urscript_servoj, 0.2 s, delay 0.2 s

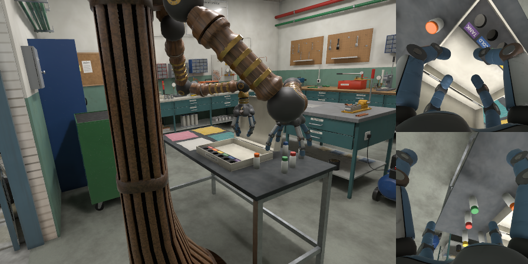R joints 34 43 -89 99 43 -97 -29, 587 -30 210, 0 0 -100, 0 100 0, 195, tips 0 -110 179, 109 0 179, 0 109 179, -109 0 179. L joints -96 -47 66 120 42 -95 61, 474 288 205, 0 0 -100, -95 -30 0, 65, tips 0 43 179, 42 0 179, 0 -42 179, -42 0 179. Torso joints 623. Base. Camera -19 -1036 590, 15 95 -26, 98 -17 -5
servoj([0.5964, 0.7480, -1.5477, 1.7201, 0.7530, -1.6957, -0.5112]) # right
rq_move(0) # right
set_thumb([0.000, -0.110, 0.179]) # right
set_index([0.109, 0.000, 0.179]) # right
set_middle([0.000, 0.109, 0.179]) # right
set_ring([-0.109, 0.000, 0.179]) # right
servoj([-1.6757, -0.8202, 1.1546, 2.1004, 0.7316, -1.6601, 1.0691]) # left
rq_move(170) # left
set_thumb([0.000, 0.043, 0.179]) # left
set_index([0.042, 0.000, 0.179]) # left
set_middle([0.000, -0.042, 0.179]) # left
set_ring([-0.042, 0.000, 0.179]) # left
set_torso([0.623])
set_base([0.000, 0.000, 0.0000])

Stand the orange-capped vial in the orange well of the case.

servoj([-1.7631, -0.8015, 1.1908, 2.0701, 0.7322, -1.6712, 0.8782]) # left
rq_move(169) # left
set_thumb([0.000, 0.042, 0.179]) # left
set_index([0.043, 0.000, 0.179]) # left
set_middle([0.000, -0.043, 0.179]) # left
set_ring([-0.043, 0.000, 0.179]) # left
